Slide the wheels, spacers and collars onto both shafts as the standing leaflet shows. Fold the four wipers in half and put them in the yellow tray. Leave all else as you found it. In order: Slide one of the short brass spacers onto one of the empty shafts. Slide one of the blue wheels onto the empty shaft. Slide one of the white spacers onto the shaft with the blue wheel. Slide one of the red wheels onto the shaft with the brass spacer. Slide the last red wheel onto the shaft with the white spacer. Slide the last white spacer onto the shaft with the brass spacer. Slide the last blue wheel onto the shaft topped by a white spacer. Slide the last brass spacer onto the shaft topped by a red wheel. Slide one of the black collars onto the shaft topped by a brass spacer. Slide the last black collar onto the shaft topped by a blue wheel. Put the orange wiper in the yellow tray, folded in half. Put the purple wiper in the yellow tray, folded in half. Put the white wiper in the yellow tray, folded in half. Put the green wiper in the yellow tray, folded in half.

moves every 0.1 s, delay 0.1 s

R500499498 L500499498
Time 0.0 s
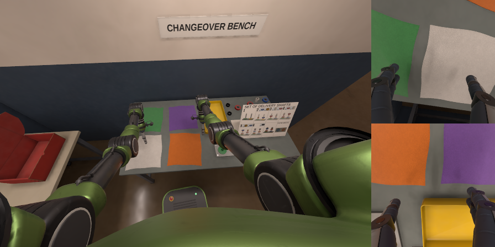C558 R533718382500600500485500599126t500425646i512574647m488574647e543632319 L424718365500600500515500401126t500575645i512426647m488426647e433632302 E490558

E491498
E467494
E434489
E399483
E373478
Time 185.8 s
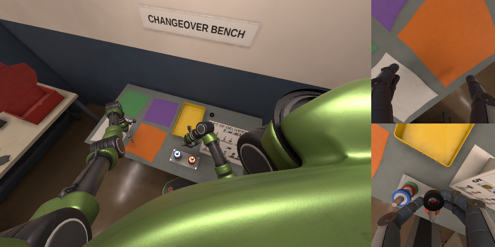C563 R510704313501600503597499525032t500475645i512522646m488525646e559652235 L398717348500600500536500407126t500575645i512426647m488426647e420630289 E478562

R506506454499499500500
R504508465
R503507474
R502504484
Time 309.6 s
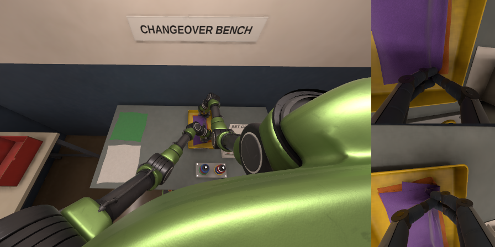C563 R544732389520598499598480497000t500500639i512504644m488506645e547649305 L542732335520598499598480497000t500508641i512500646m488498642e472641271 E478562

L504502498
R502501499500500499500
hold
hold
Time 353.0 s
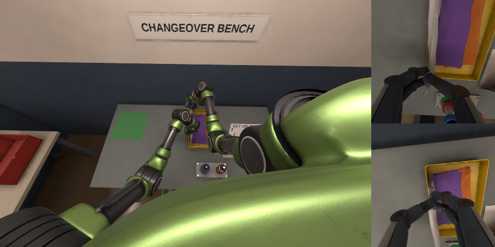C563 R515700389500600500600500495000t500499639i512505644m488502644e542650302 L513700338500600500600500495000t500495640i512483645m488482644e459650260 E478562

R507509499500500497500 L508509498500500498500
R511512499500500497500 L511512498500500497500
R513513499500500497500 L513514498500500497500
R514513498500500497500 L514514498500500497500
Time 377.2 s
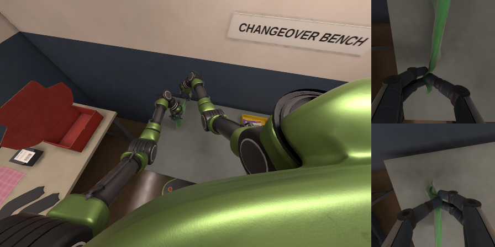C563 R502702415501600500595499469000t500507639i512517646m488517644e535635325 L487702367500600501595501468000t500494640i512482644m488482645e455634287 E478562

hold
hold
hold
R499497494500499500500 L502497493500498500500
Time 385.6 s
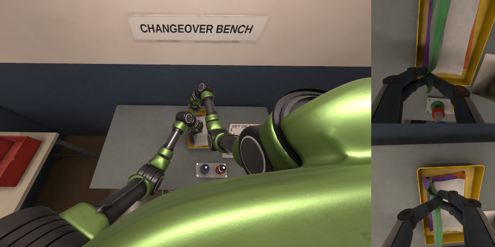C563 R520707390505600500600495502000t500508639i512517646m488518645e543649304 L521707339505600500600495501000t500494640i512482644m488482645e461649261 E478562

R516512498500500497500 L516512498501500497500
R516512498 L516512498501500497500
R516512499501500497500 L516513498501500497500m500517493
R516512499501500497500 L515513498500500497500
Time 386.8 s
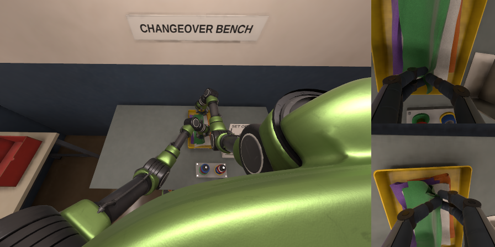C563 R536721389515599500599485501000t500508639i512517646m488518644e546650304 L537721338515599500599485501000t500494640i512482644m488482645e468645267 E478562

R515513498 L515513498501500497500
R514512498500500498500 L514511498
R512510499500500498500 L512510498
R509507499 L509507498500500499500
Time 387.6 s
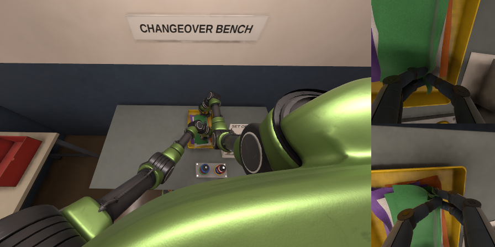C563 R544728388519598500598481501000t500508639i512517646m488518644e547649304 L544728337518598500598482501000t500494640i512482644m488482645e473640271 E478562

hold
R500499499 L500500499t500483489
R500500499t500506496i500484494m500489497 L500500499500499499500t500493495i500513496m500513496
R501499499500500498500t500486503i500495498m500497500 L501499499500500498500t500512503i500504500m500504500
R502497499t500472506i500503500m500503502 L502497498t500526506i500498502m500498502
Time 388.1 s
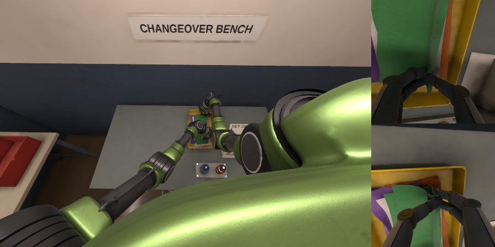C563 R544728389519598500598481501000t500507639i512517646m488517645e548649305 L545728338519598500598481501000t500495640i512482645m488482645e473640272 E478562

R504495499500500497500t500470506i500505501m500505502 L504495498501500497500t500528506i500496502m500496502
R506493498500500497500t500477504i500507502 L506493499501500497500t500522504
R508491498t500491502m500503501 L507490499t500509501
R507487498t500499500m500501500 L507487498500500499500t500502500
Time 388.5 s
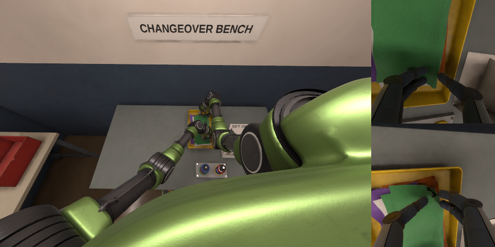C563 R545727389521598500598479501024t500479645i512520646m488520646e548649304 L546727337521598500598479501024t500521646i512480647m488480647e473641271 E478562

R503483498500500501500 L503483498500500501500
R497480498 L498480498t500499500
R489476498500500502500 L489476498500500502500
R481473498500500503500 L482473498500500503500
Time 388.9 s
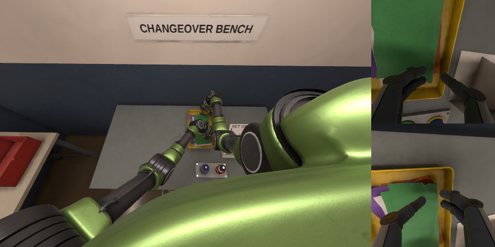C563 R546721388521598500598479501026t500478645i512521647m488521647e547650303 L547722337521598500598479501027t500523646i512479647m488479647e471643268 E478562

R474471498500500504500 L473472498500500504500
R469471498500500505500 L468471498500500505500
R464473498500500506500 L463473498500500506500
R462475497500500506500 L462475497499500506500
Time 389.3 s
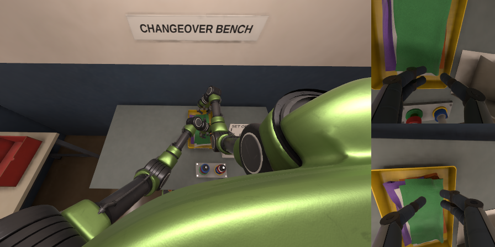C563 R538712389517599500599483501026t500478645i512521647m488521647e546650302 L539712337517599501599483501026t500522646i512479647m488479647e466647263 E478562

R463478497500500505500 L463479497499500505500
R467482496500500504500 L468482496499500504500
R474486496 L475487496500500503500
R482490497 L483490497
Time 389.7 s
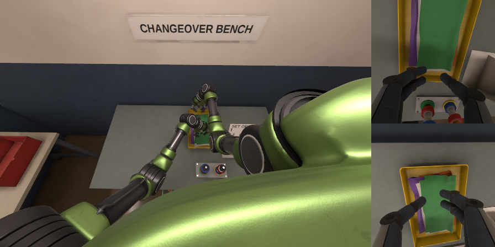C563 R526705388511599500599489501026t500478645i512521647m488521647e543650302 L527705337511599500599489501026t500522646i512479647m488479647e461650260 E478562

R490494498 L490495498
L495497499
hold
hold
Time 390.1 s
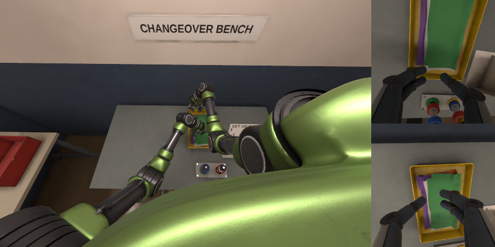C563 R523704388511599500599489501026t500478645i512521647m488521647e543650302 L523704337511599500599489501026t500522646i512479647m488479647e460650259 E478562

R497496495501499501500t500495500i500505500m500504500 L493496495501500501500t500503500i500496500m500496500
R494492490502498502500 L485494491502500503500
R490486484503497504500t500488500i500512500m500512500 L474490484504501505500t500511500i500488500m500488500
R488483479505497505500t500497500i500504500m500504500 L466488480505501506500t500503500i500497500m500497500
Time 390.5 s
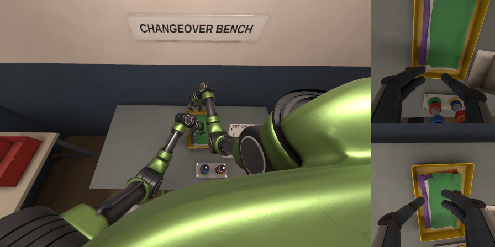C563 R521702385509600502600491503036t500472645i512526647m488526647e543651299 L519702334508600502600492501034t500526646i512475647m488475647e458652255 E478562

R486481476506497506500t500491500i500510500m500510500 L461486477506501507500t500509500i500491500m500491500
R485482474506496507500t500497500i500503500m500504500 L458487477506501507500t500502500i500498500m500498500
R486483474505496507500t500488500i500511500m500512500 L458488477506501507500t500511500i500490500m500489500
R486484474505496507500t500497500i500503500m500503500 L458490477506502507500t500503500i500498500m500497500
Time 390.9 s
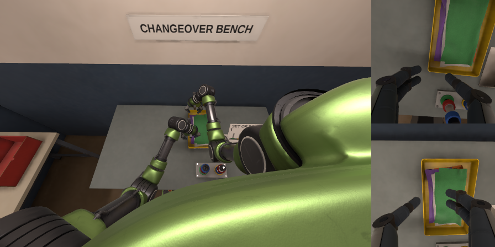C563 R516696378501600509600499507052t500465645i512534647m488534647e544655290 L506698328501600510600500499048t500533646i512468647m488468647e452655245 E478562

R486485473506496506500t500490500i500510500m500510500 L458491477505502507500t500510500i500490500m500490500
R486486472506495505500t500485500i500516500m500515500 L457493477505502506500t500515500i500485500m500485500
R486487470506495503500t500477500i500524500m500523500 L456494477505502505500t500523500i500477500m500477500
R486488470506494502500t500474500i500527499m500523500 L456495477506502504500t500526499i500473499m500474499
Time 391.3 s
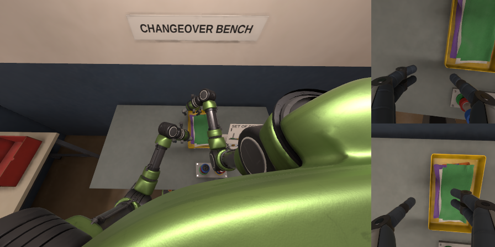C563 R511691370494599516599504512084t500449646i512550648m488550647e544657279 L491695321494599516600506497079t500549646i512453647m488453648e446657234 E478562

R486489470506494501500t500479501i500520500m500520500 L456495477505502504500t500526499i500476500m500474499
R487490470506494501500i500514499m500513500 L456495478505502503500i500485500m500482499
R487490470506494501500t500492499i500508499m500511499 L456495478505502503500i500490499
R488491469506494501500t500496499 L456496478505502503500m500497500
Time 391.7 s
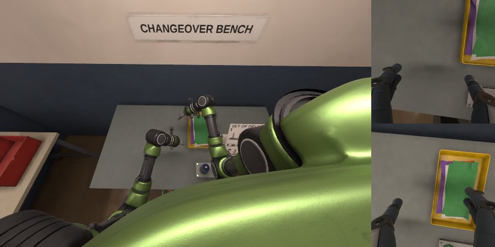C562 R506687360492597523598503519126t500428646i512572647m488571647e546658270 L476694315492597523599509495126t500575645i512429647m488427647e442657221 E478562

R488491469506494501500 L457496478505502504500
R488492468506494501500i500501500 L457497478505502504500
R489493469506495501500 L456497478505502504500i500499500
R489494469506495501500 L457498479505502503500
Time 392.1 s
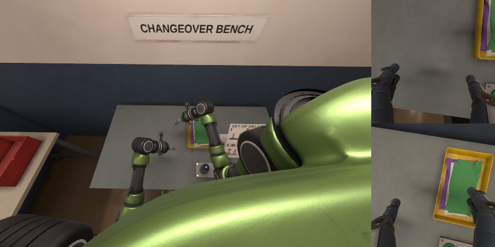C562 R502685350490595529597503526126t500425645i512574646m488574646e549657260 L461692308489595529599513493126t500575645i512426646m488426647e442656209 E478562

R491495472505495501500 L461498481505502503500
R492496475504496501500 L467499484504501503500
R494498480503496500500 L474499487503501502500
R496499486 L481500490502500502500
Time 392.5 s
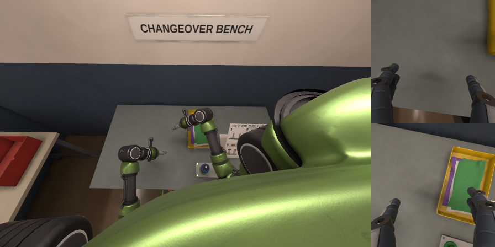C562 R499683342488593534595501531126t500425645i512574646m488575646e552656252 L448692303488593534598516492126t500575645i512426646m488426647e446654202 E478562

R498499492502498500500 L489500494
hold
hold
hold
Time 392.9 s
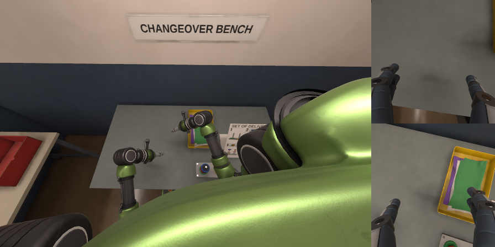C562 R498683340487593535595501533126t500425645i512574646m488575646e554656250 L446692302487593535598517492126t500575645i512426646m488426647e447653200 E478562

hold
hold
hold
L500500500
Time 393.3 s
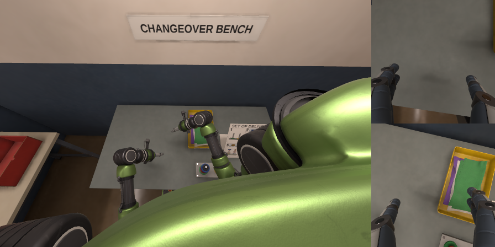C562 R498683340487593535595501533126t500425645i512574646m488575646e554656250 L446692302487593535598517492126t500575645i512426646m488426647e447653200 E478562

hold
hold
hold
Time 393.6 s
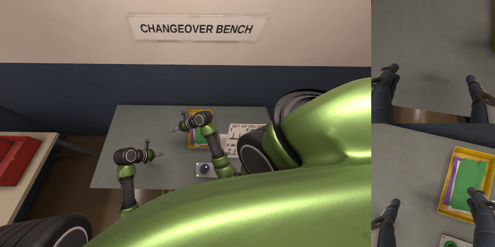C562 R498683340487593535595501533126t500425645i512574646m488575646e554656250 L446692302487593535598517492126t500575645i512426646m488426647e447654200 E478562

hold
R501500499
done
